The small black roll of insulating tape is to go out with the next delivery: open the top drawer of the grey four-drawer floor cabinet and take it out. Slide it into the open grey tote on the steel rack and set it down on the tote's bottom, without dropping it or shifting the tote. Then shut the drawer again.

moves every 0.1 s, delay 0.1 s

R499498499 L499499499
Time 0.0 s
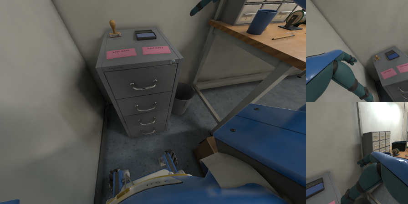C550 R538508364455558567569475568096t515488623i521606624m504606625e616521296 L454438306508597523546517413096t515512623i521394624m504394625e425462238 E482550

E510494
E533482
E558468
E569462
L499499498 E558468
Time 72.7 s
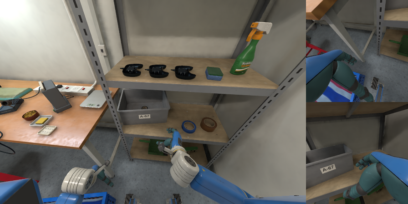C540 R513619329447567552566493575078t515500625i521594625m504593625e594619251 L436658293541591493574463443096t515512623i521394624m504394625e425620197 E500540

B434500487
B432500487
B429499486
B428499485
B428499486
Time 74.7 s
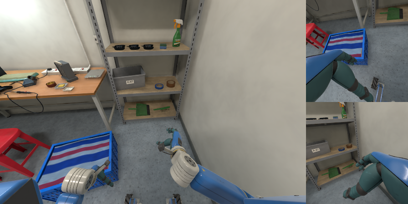C540 R513619329447567552566493575078t515500625i521594625m504593625e594619255 L436658293541591493574463443096t515512623i521394624m504394625e425620200 E500540

B460500492
B464500493
B469499494
B474499495
B480500496
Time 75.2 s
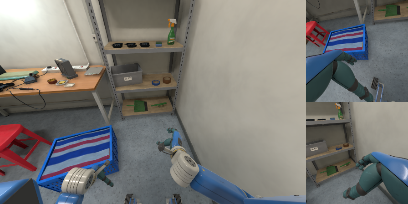C540 R513619329447567552566493575078t515500625i521594625m504593625e594619255 L436658293541591494574463443096t515512623i521394624m504394625e425620200 E500540

B486500497
B491500498
B496500499
B499501500
B501504502
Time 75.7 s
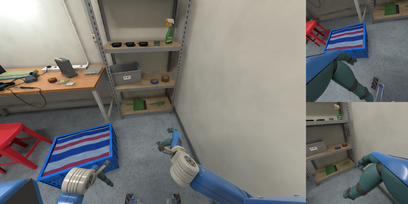C540 R513619329447567552566493575078t515500625i521594625m504593625e594619255 L436658293541591493574463443096t515512623i521394624m504394625e425620200 E500540

B501509504
B502513506
B503517507
B503521509
B503525511
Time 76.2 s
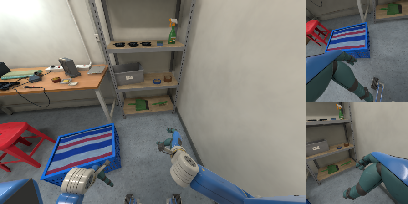C540 R512619329447567552566494575078t515500625i521594625m504593625e591619256 L436658293540591493574463443096t515512623i521394624m504394625e423620199 E500540

B504528513
B505531514
B505535515
B506539517
B506543519
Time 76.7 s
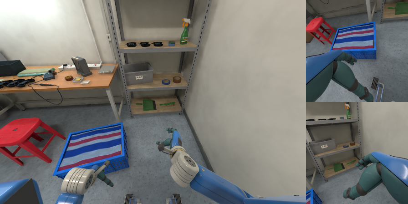C540 R512619329447567552566494575078t515500624i521594625m504593625e590619256 L436658293540591493574463443096t515512623i521394624m504394625e422620199 E500540

B506546521
B507549522
B507551522
B507554524
B508557525
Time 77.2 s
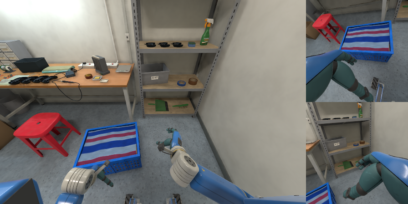C540 R512619329447567552566494575078t515500625i521594625m504593625e590619256 L436658293541591493574463443096t515512623i521394624m504394625e421620199 E500540

B508559526
B508562527
B508564529
B509566529
B509567530
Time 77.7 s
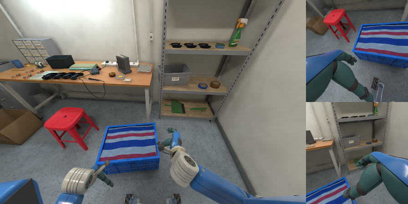C540 R512619329447567552566493575078t515500625i521594625m504593625e589619256 L436658293541591493574463443096t515512623i521394624m504394625e421620199 E500540

B509570531
B509570531
B510573532
B510574532
B509574533
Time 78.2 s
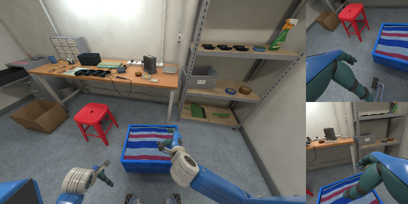C540 R513619329447567552566494575078t515500624i521594625m504593625e593619255 L436658293541591493574463443096t515512623i521394624m504394625e424620199 E500540

B509574533
B509574533
B510575533
B510575533
B510575533
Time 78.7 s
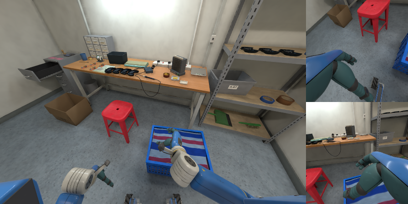C540 R513619329447567552566494575078t515500625i521594625m504593625e593619255 L436658293541591493574463443096t515512623i521394624m504394625e424620199 E500540

B509575533
B509574533
B509573532
B509572532
B509570531
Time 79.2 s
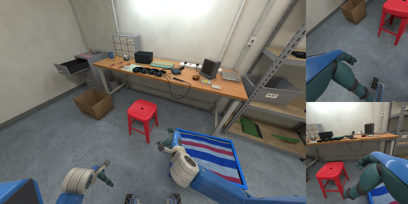C540 R513619329447567552566493575078t515500624i521594625m504593625e589619257 L436658293541591493574463443096t515512623i521394624m504394625e421620199 E500540

B509569531
B509567530
B509564528
B508562527
B508561527
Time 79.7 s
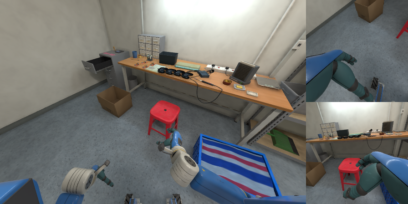C540 R513619329447567552566493575078t515500625i521594625m504593625e590619256 L437658293541591493574463443096t515512623i521394624m504394625e422620199 E500540

B508559526
B508556525
B507553524
B507549522
B506546520
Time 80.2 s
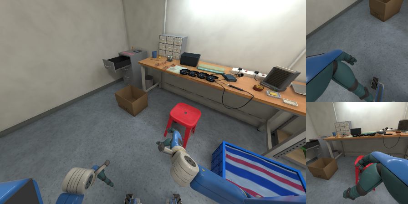C540 R513619329447567552566493575078t515500624i521594625m504593625e591619256 L437658293541591493573463443096t515512623i521394624m504394625e423620199 E500540

B506543519
B506541518
B505537517
B504534515
B504530513
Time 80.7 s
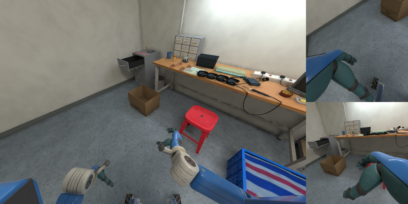C540 R513619329447567552566493575078t515500625i521594625m504593625e592619255 L437658293541591493574463443096t515512623i521394624m504394625e424620199 E500540

B504526511
B504522510
B503518508
B502515507
B501511505
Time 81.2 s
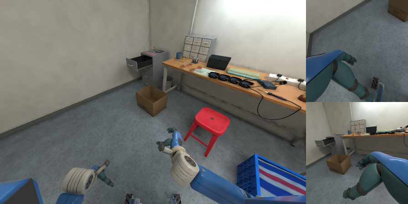C540 R513619329447567552566493575078t515500625i521594625m504593625e594619255 L437658293541591493574463443096t515512623i521394624m504394625e425620199 E500540

B501507503
hold
B501501500
B503503499
B506506498
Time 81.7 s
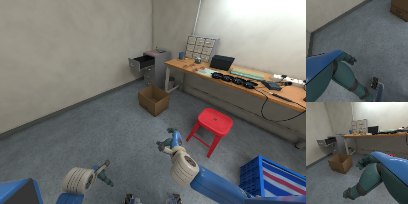C540 R513619329447567552566493575078t515500625i521594625m504593625e593619255 L436658293541591493574463443096t515512623i521394624m504394625e424620200 E500540

B508509497
B509512497
B511514496
B514516495
B517519495
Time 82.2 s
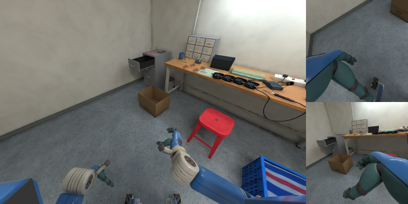C540 R513619329447567552566493575078t515500624i521594625m504593625e593619256 L436658293541591493574463443096t515512623i521394624m504394625e424620201 E500540

B519522494
B521524493
B523526492
B524528492
B526531491
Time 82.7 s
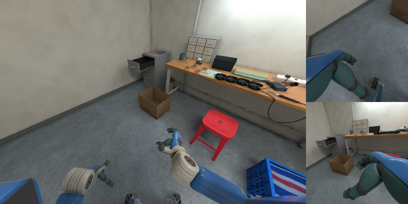C540 R513619329447567552566493575078t515500624i521594625m504593625e592619256 L436658293541591493574463443096t515512623i521394624m504394625e423620201 E500540

B529533490
B531535490
B532537489
B534540488
B535541488
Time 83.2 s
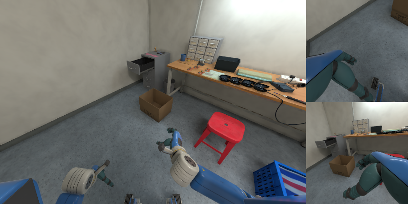C540 R512619329447567552566493575078t515500625i521594625m504593625e593619255 L436658293540591493574463443096t515512623i521394624m504394625e424620200 E500540

B536542488
B539545487
B540546487
B542547486
B543549486
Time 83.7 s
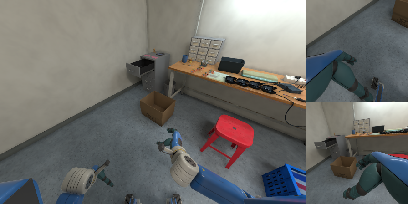C540 R513619329447567552566493575078t515500625i521594625m504593625e591619257 L436658293541591493574463443096t515512623i521394624m504394625e422620202 E500540

B543550485
B544551485
B546552485
B547554484
B548555484
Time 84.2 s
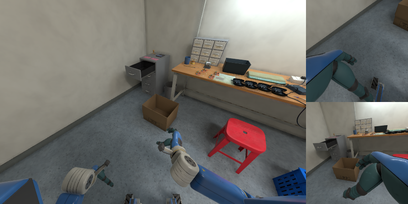C540 R513619329447567552566493575078t515500625i521594625m504593625e593619255 L436658293541591493574463443096t515512623i521394624m504394625e424620200 E500540

B549556484
B549556484
B549556483
B550556483
B550557483
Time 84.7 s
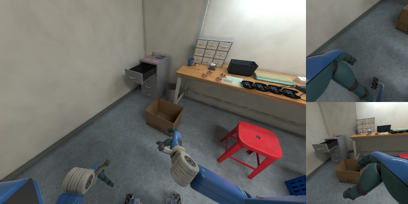C540 R513619329447567552566493575078t515500625i521594625m504593625e591619257 L436658293541591493574463443096t515512623i521394624m504394625e422620203 E500540

B551558483
B550557483
B551558483
B550558483
B550557484
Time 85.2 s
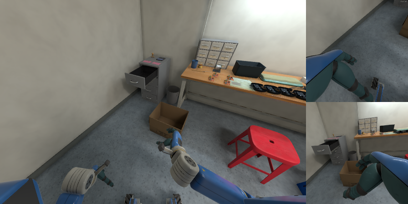C540 R513619329447567552566493575078t515500625i521594625m504593625e591619257 L436658293541591493574463443096t515512623i521394624m504394625e421620203 E500540

B550557484
B549556484
B549556483
B548555483
B546553484
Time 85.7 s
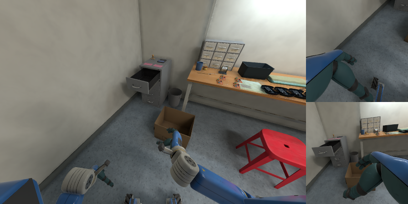C540 R513619329447567552566493575078t515500625i521594625m504593625e591619257 L436658293541591493574463443096t515512623i521394624m504394625e422620203 E500540

B546552485
B546552485
B544551485
B543550486
B542548486
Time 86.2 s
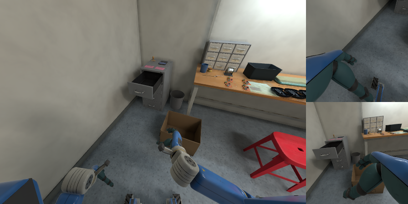C540 R513619329447567552566493575078t515500625i521594625m504593625e591619257 L436658293541591493574463443096t515512623i521394624m504394625e422620202 E500540

B540546486
B538544487
B538543488
B536541488
B534539488
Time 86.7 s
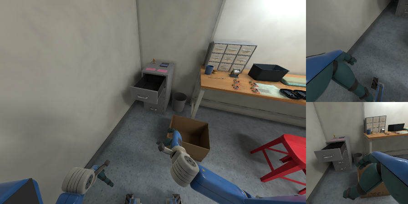C540 R513619329447567552566493575078t515500625i521594625m504593625e592619256 L436658293541591493574463443096t515512623i521394624m504394625e423620202 E500540

B532537489
B531536490
B529534490
B527531491
B525529492
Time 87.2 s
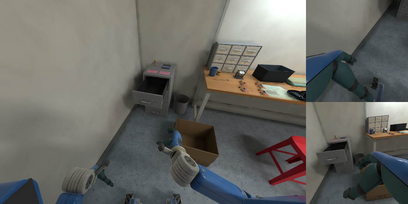C540 R513619329447567552566493575078t515500625i521594625m504593625e593619256 L437658293541591493574463443096t515512623i521394624m504394625e424620201 E500540

B523527492
B520524493
B518521494
B516519495
B515517495
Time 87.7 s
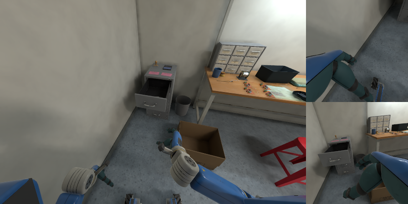C540 R513619329447567552566493575078t515500625i521594625m504593625e593619255 L437658293541591493574463443096t515512623i521394624m504394625e424620200 E500540

B513515495
B510511496
B508509498
B506507499
B503504499
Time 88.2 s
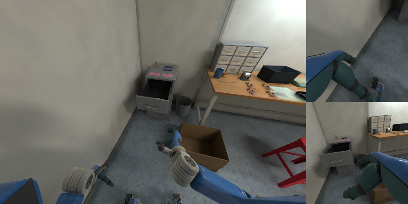C540 R513619329447567552566493575078t515500625i521594625m504593625e594619255 L437658293541591493574463443096t515512623i521394624m504394625e425620200 E500540

hold
hold
hold
hold
hold
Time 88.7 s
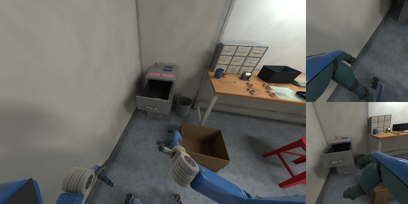C540 R513619329447567552566493575078t515500624i521594625m504593625e594619255 L436658293541591493574463443096t515512623i521394624m504394625e425620199 E500540

hold
B505502499
B513504497
B521507494
B529510492
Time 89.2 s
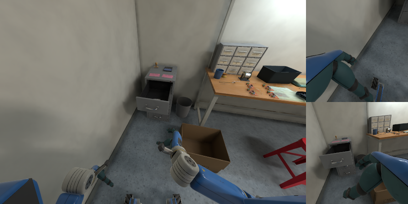C540 R513619329447567552566493575078t515500625i521594625m504593625e593619255 L436658293540591494574463443096t515512623i521394624m504394625e424620200 E500540

B537513490
B544515488
B549516486
B555518485
B559519484
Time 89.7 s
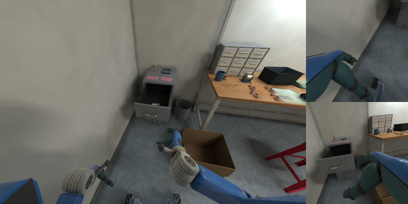C540 R513619329447567552566493575078t515500625i521594625m504593625e594619255 L436658293541591493574463443096t515512623i521394624m504394625e425620200 E500540

B562520483
B565521483
B566522482
B566522482
B565521483
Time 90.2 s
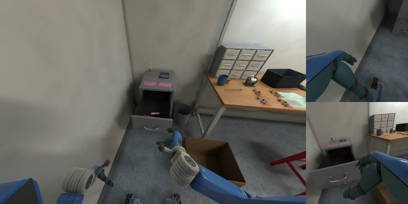C540 R513619329447567552566493575078t515500625i521594625m504593625e594619255 L436658293541591493574463443096t515512623i521394624m504394625e425620199 E500540

B564521483
B559519484
B555518485
B550517486
B545515488
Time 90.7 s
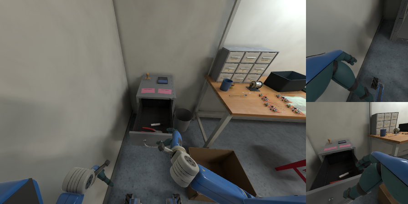C540 R513619329447567552566493575078t515500625i521594625m504593625e594619255 L436658293541591493574463443096t515512623i521394624m504394625e425620199 E500540

B538512490
B530510492
B522508494
B514505496
B506502498
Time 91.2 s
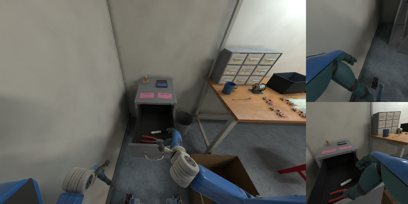C540 R513619329447567552566493575078t515500625i521594625m504593625e594619254 L437658292541591493574463443096t515512623i521394624m504394625e425620199 E500540

hold
hold
R502504486499505499500
R501512473498510499500
R501517462498514498500e480515470
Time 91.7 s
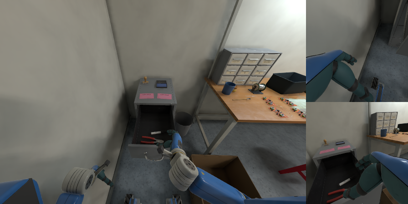C540 R513623321453569556573494569078t515500625i521594625m504593625e590621250 L436658293541591493574463443096t515512623i521394624m504394625e425620199 E500540

R502521457497516498500e479513467
R502529463497515498500e484509468
R501536473498511498500e491504472
R501541486499506499500e499500481
R501540498e503499492
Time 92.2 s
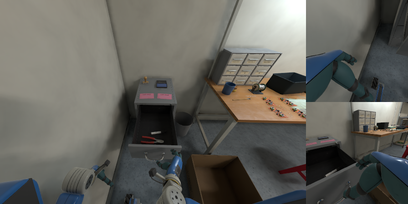C540 R515639308467572561584494553078t515500625i521594625m504593625e584625235 L436658293541591493574463443096t515512623i521394624m504394625e425620200 E500540

R501528510e502499503
R501514519e499500510
R500505523e497501514
R501500524e496501516
R501498533500500500500e495501522
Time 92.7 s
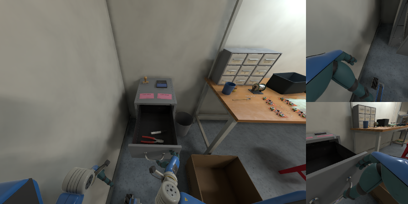C540 R515648317467572561585494553077t515500625i520591626m504593625e584625240 L436658293541591493574463443096t515512623i521394624m504394625e425620200 E500540

R501498543e494500528
R502499551i502503500e493499532
R502499552i503504500e493498533
R502498552e492496534
R501498551e492495533
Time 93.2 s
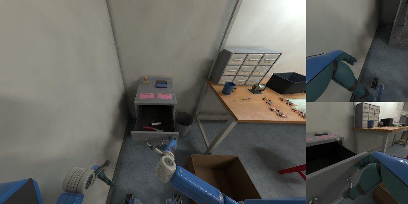C540 R516648342467572561585494553077t515500625i521592626m504593625e580625256 L436658293541591493574463443096t515512623i521394624m504394625e425620200 E500540

R501498552i502504499e491493534
R502498552e490492533
R502498552i502504499e490491533
R502497551e489490533
R502497551e488488532
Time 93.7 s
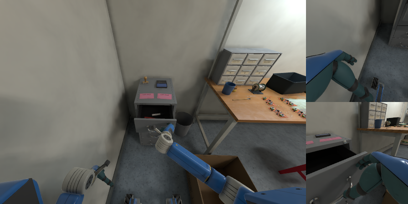C540 R517648372467572561585494553078t515500625i521592625m504593625e574620273 L436658293541591493574463443096t515512623i521394624m504394625e425620199 E500540

R502498551i502505500e486486533
R502498549e485484532
R502498547e484484530
R502498538i502504499e486486524
R502498528e489489518
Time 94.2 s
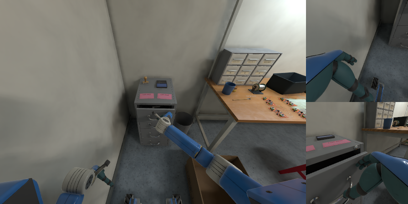C540 R517647395467572561585494553079t515500625i522594625m504593625e566613289 L436658293541591493574463443096t515512623i521394624m504394625e425620199 E500540

R501499519e491491513
R501498516e492492511
R501498514i500502500e493492510
R500499512i499499500e494494509
R500499506i498497501
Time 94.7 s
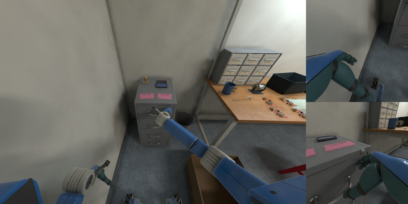C540 R518647404467572561585494553079t515500624i521594625m504593625e562608295 L436658293541591493574463443096t515512623i521394624m504394625e425620199 E500540

hold
hold
R499500501i502501500
hold
R499499499t500494500i502508500m500506500
R499495490i503509499
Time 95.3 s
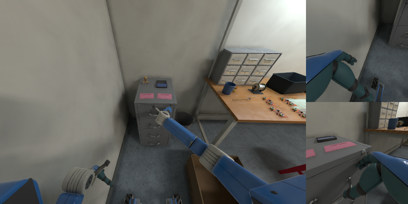C540 R517647404467572562585494552080t515498625i520593626m504595625e562608295 L436658293541591493574463443096t515512623i521394624m504394625e425620200 E500540

R500490478i503510499
R500486466t500499500i501504499
R500482459i499499500e519512478
R499481456e519511478
R499481455i499498500e517511478
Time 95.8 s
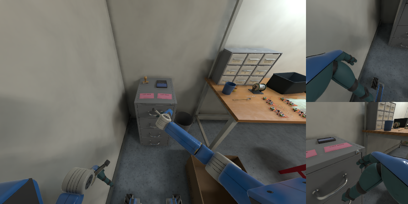C540 R517640387467572561585494553090t515494625i522600625m504599625e571614285 L436658293541591493574463443096t515512623i521394624m504394625e425620199 E500540

R499482456e513510479
R500483460e511508481
R499487468e508506485
R500491477
R500494487
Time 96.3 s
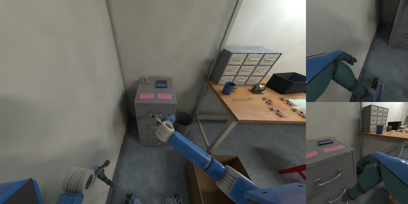C540 R517633369467572561585494553090t515494624i521599625m504599625e576618276 L436658293541591493574463443096t515512623i521394624m504394625e425620199 E500540

hold
hold
hold
hold
hold
